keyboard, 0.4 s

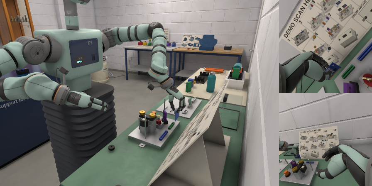R -141 258 564, 54 57 62, 75 0 -66, 35, tips 13 15 104, 20 63 105, 6 63 105. L 165 368 739, 5 100 8, -85 0 53, 8, tips 14 -29 104, 18 -49 105, 4 -49 106. Base. Camera 469, -1 36 93, 100 2 0

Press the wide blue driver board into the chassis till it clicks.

L> a25 s32 i1 x8
